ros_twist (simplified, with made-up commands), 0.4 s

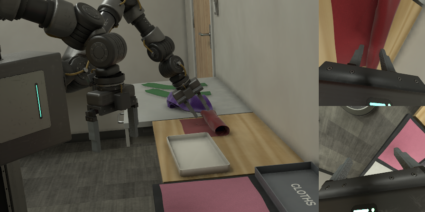R 453 59 202, 0 0 -100, 0 100 0, 110. L 203 742 67, 36 34 -87, 63 60 49, 42. Base. Camera 1196 -618 532, -64 72 -25, 76 65 -7

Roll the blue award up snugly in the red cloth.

right_twist: {linear: {x: 0.000, y: 0.000, z: 0.000}, angular: {x: 0.00, y: 0.00, z: 0.00}}
right_gripper: {position: 0.110}
left_twist: {linear: {x: 0.000, y: -0.001, z: 0.003}, angular: {x: -0.02, y: 0.02, z: 0.00}}
left_gripper: {position: 0.042}
cmd_vel: {linear: {x: 0.000, y: 0.000}, angular: {z: 0.000}}
